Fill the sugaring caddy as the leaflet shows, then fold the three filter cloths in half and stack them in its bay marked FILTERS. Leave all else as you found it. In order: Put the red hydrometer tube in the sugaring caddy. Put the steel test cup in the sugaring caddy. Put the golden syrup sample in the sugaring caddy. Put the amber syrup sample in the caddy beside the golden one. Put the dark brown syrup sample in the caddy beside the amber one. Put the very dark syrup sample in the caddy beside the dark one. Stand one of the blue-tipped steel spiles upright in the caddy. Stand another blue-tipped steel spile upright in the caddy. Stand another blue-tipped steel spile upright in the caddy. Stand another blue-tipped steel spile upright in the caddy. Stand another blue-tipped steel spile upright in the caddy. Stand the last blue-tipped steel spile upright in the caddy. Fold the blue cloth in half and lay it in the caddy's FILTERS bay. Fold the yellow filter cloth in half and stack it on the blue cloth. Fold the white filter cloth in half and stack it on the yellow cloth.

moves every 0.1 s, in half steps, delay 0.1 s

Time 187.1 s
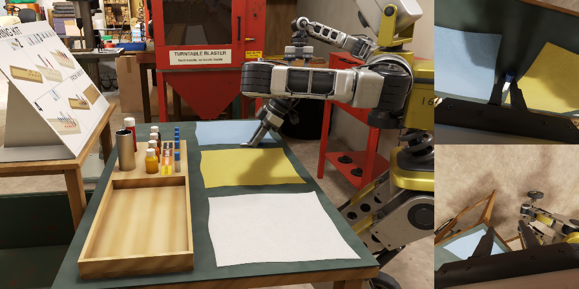C522 R585574617497598479599500484051e654545632 L532610525447584495510500400016e529543466

hold
hold
L500494500
L500488500
L498476499
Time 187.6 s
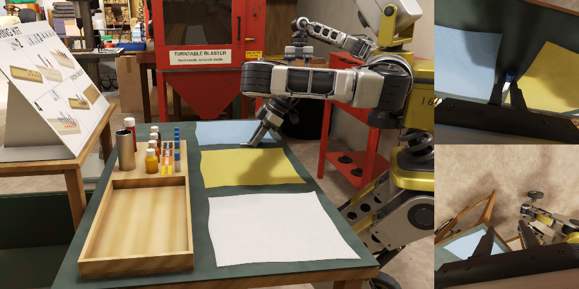C522 R584574617497598479599500484051e654545632 L532609525447585495510500400016e529543466

L496468495
L493462493497504501500
L492462490493508500500e501468487
L490466486490514501500
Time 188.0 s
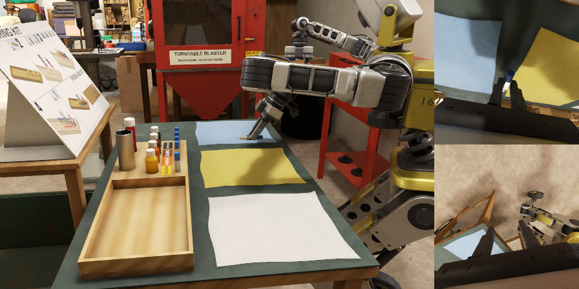C522 R584574617497598479599500484051e654545632 L531602524447585495508499400016e529539464

L487474483486518500500
L487482480482522503500
L485488479479524503500
L483492478480526502500
